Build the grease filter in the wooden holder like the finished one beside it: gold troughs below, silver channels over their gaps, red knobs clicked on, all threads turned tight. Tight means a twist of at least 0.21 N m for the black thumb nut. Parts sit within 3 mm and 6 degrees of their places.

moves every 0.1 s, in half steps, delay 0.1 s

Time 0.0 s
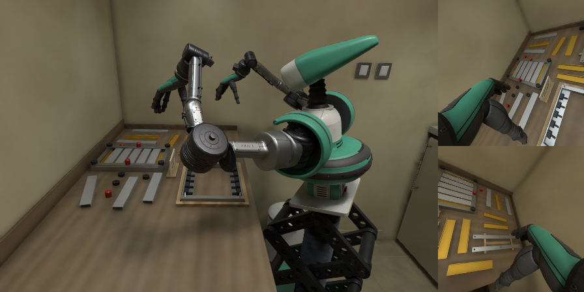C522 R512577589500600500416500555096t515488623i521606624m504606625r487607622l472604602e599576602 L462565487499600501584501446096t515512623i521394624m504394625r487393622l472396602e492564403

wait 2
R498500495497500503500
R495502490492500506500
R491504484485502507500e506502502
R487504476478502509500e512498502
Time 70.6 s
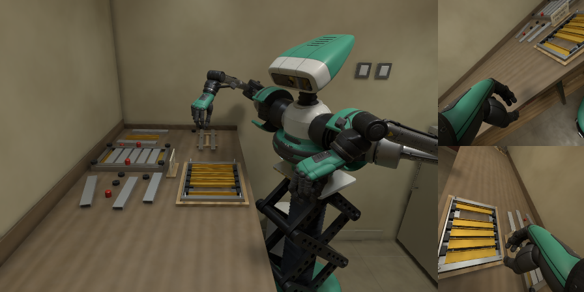C522 R484594535501600500446500416015t515532624i524562625m506562625r490541566l478539560e544571620 L559594399500600500600500500016t515469625i523439626m507438626r490460566l479461559e663571402

B503498522
B501499510
hold
hold
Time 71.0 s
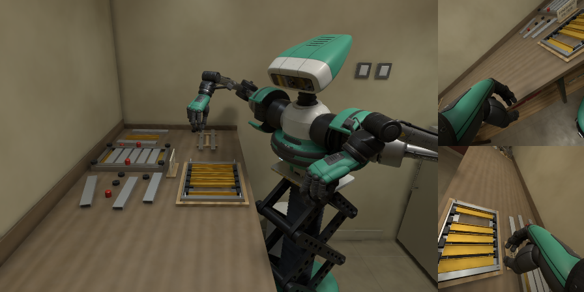C522 R482594530501600500450500414015t515532624i524562625m506562625r490541566l478539560e538571618 L562594398500600500600500504016t515469625i523438626m507438626r490460566l479461559e666571405

hold
hold
hold
R489498513500510500500
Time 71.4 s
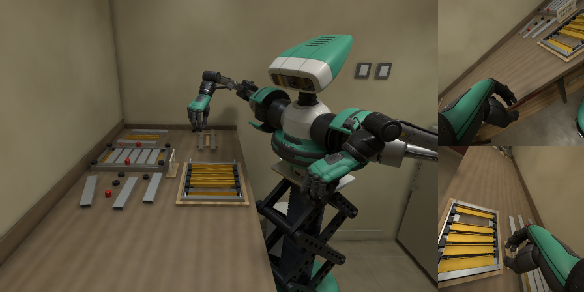C522 R483594530500600500449500414015t515532624i524562625m506562625r490541566l478539560e539571618 L562594398500600500600500504016t515469625i523439626m507438626r490460566l479461559e666571405

R476494528500522500500
R456490548500540500500
R439486568500556500500
R425484584500570500500
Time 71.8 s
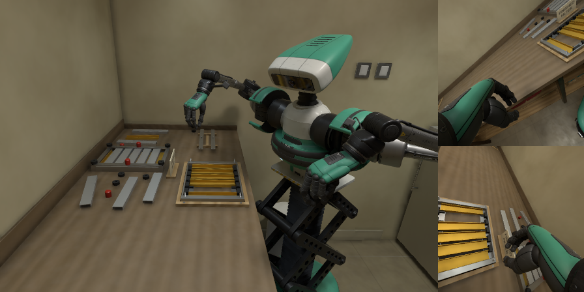C522 R474592540501600499429500430015t515532624i524562625m506562625r490541566l478539560e543569619 L562594398500600500600500504016t515469625i523439626m507438626r490460566l479461559e666571405

R417482592502576501500e508486501
R412484595502580501500
R410488594502580501500
R410494594501580503500
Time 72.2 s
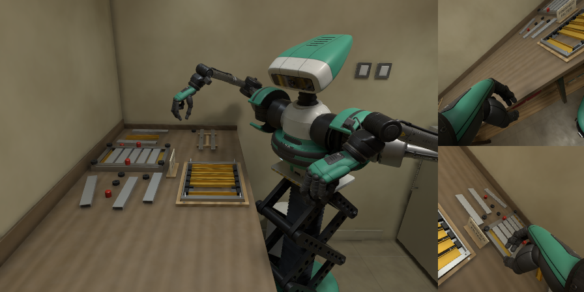C522 R457589559501600499402501478015t515532624i524562625m506562625r490541566l478539560e542566618 L562594398500600500600500504016t515469625i523438626m507438626r490460566l479461559e666571405

R412496595501580503500
R412498597502582501500e443496487
R410500596502582501500e428506482
R410510594502578501500e423516478
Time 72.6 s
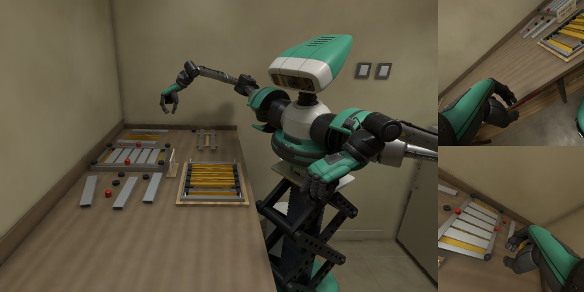C522 R439589579501600499406501535015t515532624i524562625m506562625r490541566l478539560e531564616 L562594398500600500600500504016t515469625i523439626m507438626r490460566l479461559e666571405

R416520590502576501500
R423540583502572501500
R427560576502566501500
R430578573502562501500
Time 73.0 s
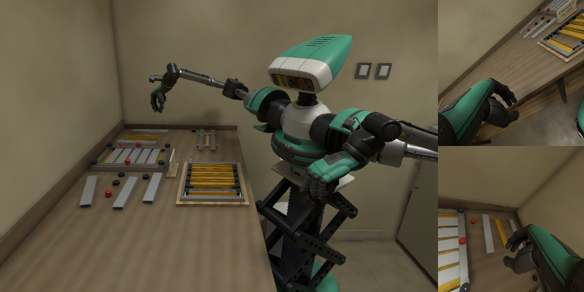C522 R423596597501600499435501576015t515532624i524562625m506562625r490541566l478539560e516570610 L562594398500600500600500504016t515469625i523439626m507438626r490460566l479461559e666571405

R434588570502560501500
R436594569502558501500
R439592566502554501500
R447584556502548501500
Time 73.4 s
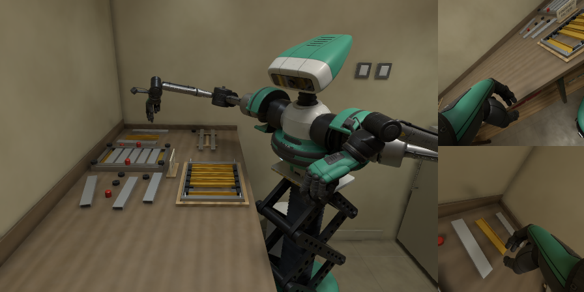C522 R410614612501600499471501596015t515532624i524562625m506562625r490541566l478539560e502580599 L562594398500600500600500504016t515469625i523439626m507438626r490460566l479461559e666571405

R458572543502538501500
R473550524502524501500
R486530510502512501500
R495514502
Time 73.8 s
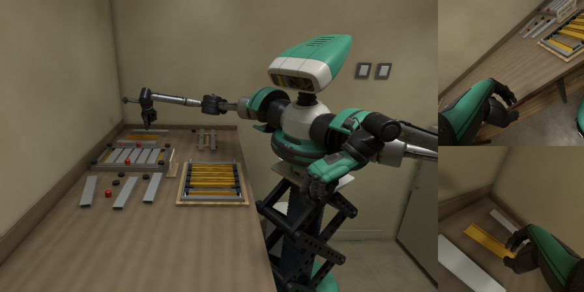C522 R404626618501600500490501599015t515532624i524562625m506562625r490541566l478539560e492585587 L562594398500600500600500504016t515469625i523439626m507438626r490460566l479461559e666571405

R497506501501502503500
hold
hold
hold
hold
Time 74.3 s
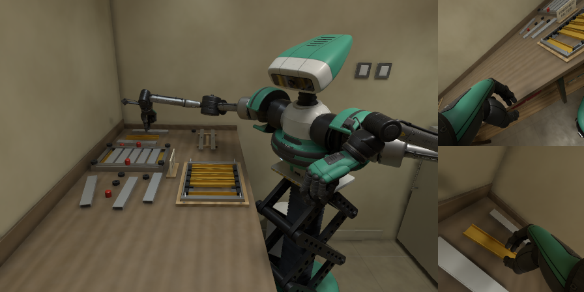C522 R404626618500600500491500600015t515532624i524562625m506562625r490541566l478539560e492585587 L562594398500600500600500504016t515469625i523439626m507438626r490460566l479461559e666571405

R500508500
R500520500
R497534501
R496542501
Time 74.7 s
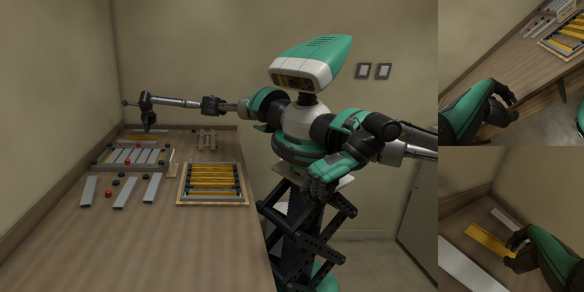C522 R404630618500600500491500600015t515532624i524562625m506562625r490541566l478539560e492586587 L562594398500600500600500504016t515469625i523439626m507438626r490460566l479461559e666571405

R496542499
R498538499
R500524500
R500512500
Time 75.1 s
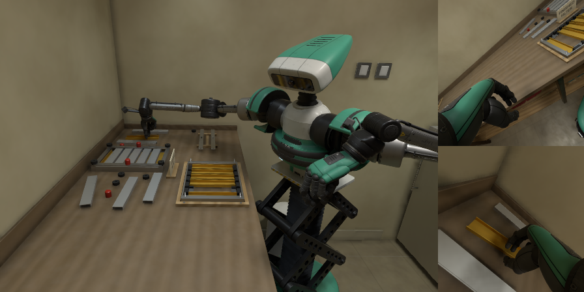C522 R403638618500600500491500600015t515532624i524562625m506562625r490541566l478539560e492589585 L562594398500600500600500504016t515469625i523439626m507438626r490460566l479461559e666571405

R500504500
R500504500
hold
R500502500
